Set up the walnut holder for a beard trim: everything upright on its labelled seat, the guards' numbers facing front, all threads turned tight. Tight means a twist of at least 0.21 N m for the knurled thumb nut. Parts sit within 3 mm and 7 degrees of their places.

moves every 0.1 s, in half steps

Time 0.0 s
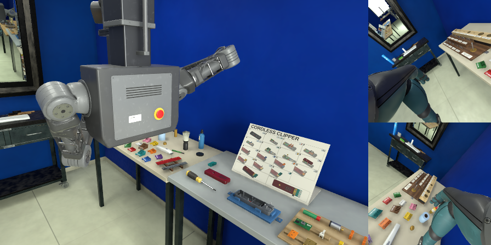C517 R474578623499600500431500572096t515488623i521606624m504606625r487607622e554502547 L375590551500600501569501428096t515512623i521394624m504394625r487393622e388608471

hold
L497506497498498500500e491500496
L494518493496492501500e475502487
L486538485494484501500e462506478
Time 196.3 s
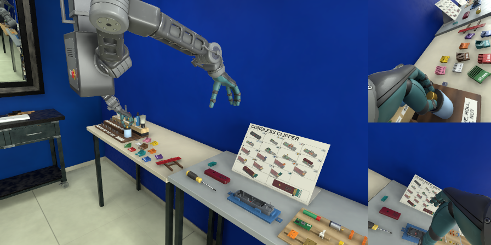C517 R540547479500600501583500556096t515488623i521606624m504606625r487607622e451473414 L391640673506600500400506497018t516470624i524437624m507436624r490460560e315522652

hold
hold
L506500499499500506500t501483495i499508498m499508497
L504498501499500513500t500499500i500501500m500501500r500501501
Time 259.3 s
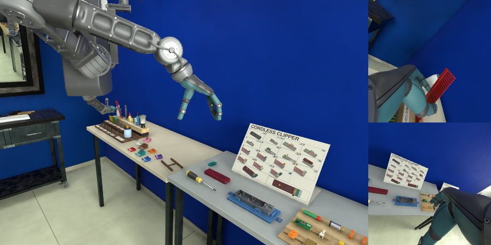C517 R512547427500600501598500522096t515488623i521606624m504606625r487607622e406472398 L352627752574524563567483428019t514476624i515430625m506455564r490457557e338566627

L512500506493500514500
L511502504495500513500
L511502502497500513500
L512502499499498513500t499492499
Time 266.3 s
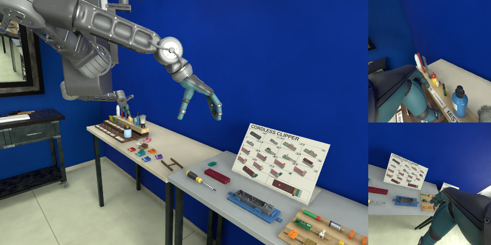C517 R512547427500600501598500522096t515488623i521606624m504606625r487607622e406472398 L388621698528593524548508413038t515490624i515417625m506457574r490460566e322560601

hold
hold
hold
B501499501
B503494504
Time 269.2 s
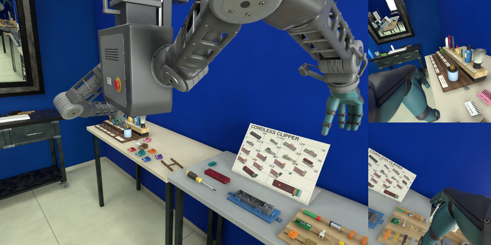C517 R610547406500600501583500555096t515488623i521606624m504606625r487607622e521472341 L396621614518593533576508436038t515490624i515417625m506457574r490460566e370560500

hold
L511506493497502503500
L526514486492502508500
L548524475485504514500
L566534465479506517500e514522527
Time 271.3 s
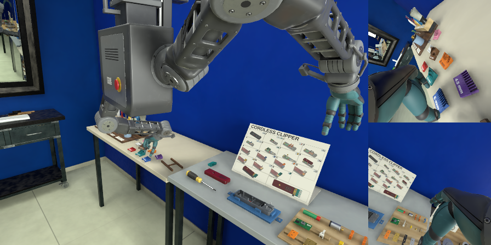C517 R610547406500600501583500555096t515488623i521606624m504606625r487607622e521472341 L446654583470593477562500421038t515490624i515417625m506457574r490460566e403585523

L500508500500502500500
L500520500500504498500
L500532500500506498500
L500538500
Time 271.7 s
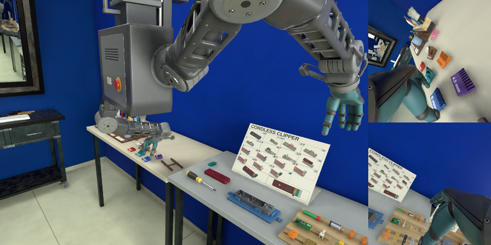C517 R610547406500600501583500555096t515488623i521606624m504606625r487607622e521472341 L446657583470593478560500420038t515490624i515417625m506457574r490460566e403585523

L500534502500502500500
L500524502
L500512500
hold
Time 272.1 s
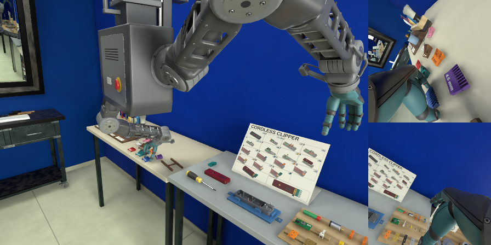C517 R610547406500600501583500555096t515488623i521606624m504606625r487607622e521472341 L446663583470593478559500419038t514490624i515417625m506457574r490460566e405585523

hold
Lt501494500i501505500
Lt501489500
Li500505500
Lt501497500i500505500
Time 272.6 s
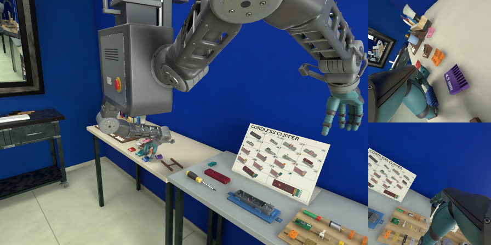C517 R610547406500600501583500555096t515488623i521606624m504606625r487607622e521472341 L446663583470593478559500419028t514482625i515421625m506457574r490460566e405585523

Lt501501500i500502500
Lt501496499i501505500m500500499r500500499
Lt501491498i501509499m500500497r500500497
Lt501490499
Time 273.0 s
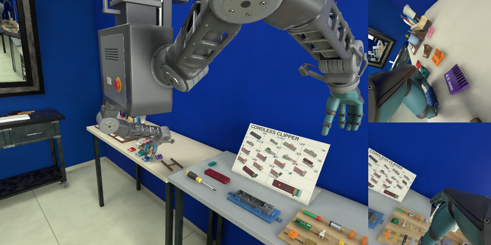C517 R610547406500600501583500555096t515488623i521606624m504606625r487607622e521472341 L446663583470593478559500419027t515481624i515423625m506457572r490460564e405585523

Lt500491499i501511499m500500497r500500497
Lt500491499m500500497r500500497
L500500500m500500497r500500497
Lm500500497r500500497
L500498500
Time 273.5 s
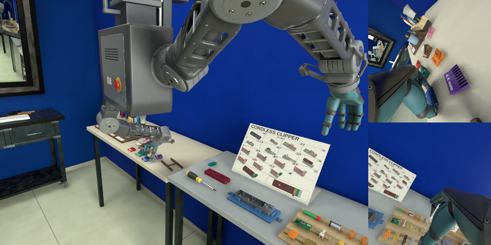C517 R610547406500600501583500555096t515488623i521606624m504606625r487607622e521472341 L446663583470593478559500419026t515481624i515423625m506457568r490460560e405585523

L500492500m500500497r500499497
L498482500502500500500e487496505
L491466506505500497500m500500497
L478452511508500492500m500499498r499499499
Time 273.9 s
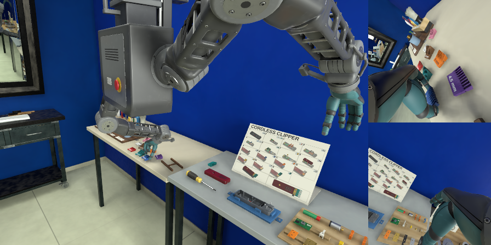C517 R610547406500600501583500555096t515488623i521606624m504606625r487607622e521472341 L446659583471594480559501419027t515482624i515423625m506457565r490459557e402584524

L461444519517498484500
L449444528524496480500
L440444532528496477500
L438444535529496475500
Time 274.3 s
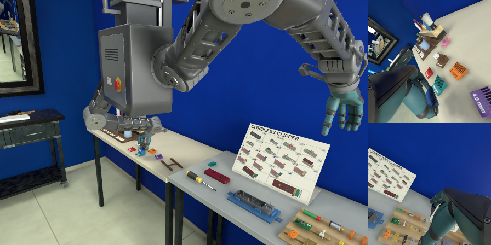C517 R610546406500600501583500555096t515488623i521606624m504606625r487607622e521472341 L436647589484599494561505421027t515482624i515423625m506456563r489458556e389578518

L436444533529496475500
L438446533529496475500e437446457
L438446535531496474500e443446456
L438448535531496474500e452448451
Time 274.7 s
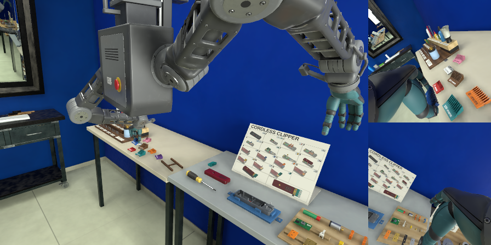C517 R610546406500600501583500555096t515488623i521606624m504606625r487607622e521472341 L424636597503599514564509424027t515482624i515423625m506456563r489458556e375567509

L440450532529496475500e462452449
L445452529528496477500e471458453
L456464522521498483500
L473476514514498489500
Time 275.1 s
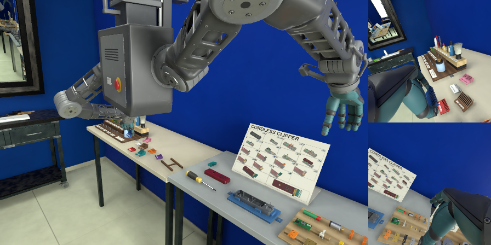C517 R610547406500600501583500555096t515488623i521606624m504606625r487607622e521472341 L413626604518593532568512427027t515482624i515423625m506456563r489458556e368559500

L487488507
L497498503504500499500
hold
hold
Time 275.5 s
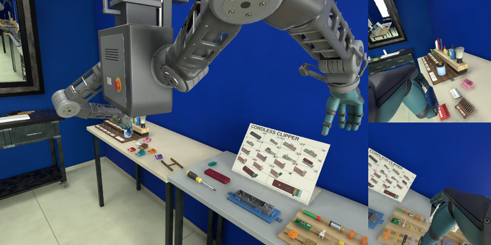C517 R610546406500600501583500555096t515488623i521606624m504606625r487607622e521472341 L412624605520591535568513428027t515482624i515423625m506456563r489458556e368558499

L500500500 B500501500
B499506498
B497515495
B495527492
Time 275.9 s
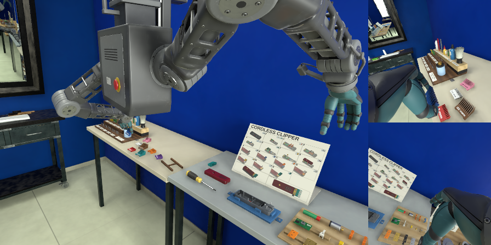C517 R608546407500600501584500555096t515488623i521606624m504606625r487607622e518472343 L411625607520591535568513428027t515482624i515423625m506456563r489458556e367558501

B493538489
B491548486
B489556483
B487562481
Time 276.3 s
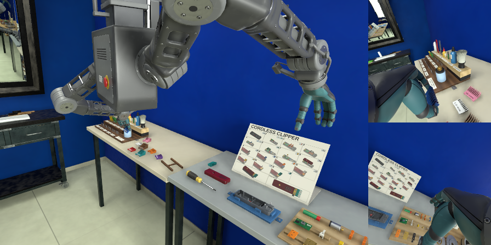C517 R593546415500600501586500552096t515488623i521606624m504606625r487607622e501472354 L404625622521591535565513425027t515482624i515423625m506456563r489458556e355558518

B485565480
B484567480
B483567479
B483565480
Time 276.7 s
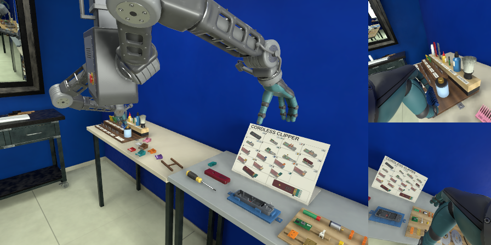C517 R569546427500600501589500547096t515488623i521606624m504606625r487607622e474472371 L393624645523591533560514421027t515482624i515423625m506456563r489458556e338558543

B483561481
B483555483
B485547485
B488538488
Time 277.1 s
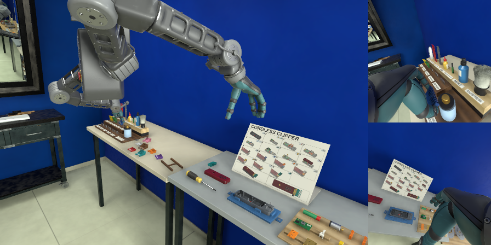C517 R548547437500600501591500542096t515488623i521606624m504606625r487607622e451472386 L383624664524592532556514419027t515482624i515423625m506456563r489458556e324558565

B491528491
B494517494
hold
hold
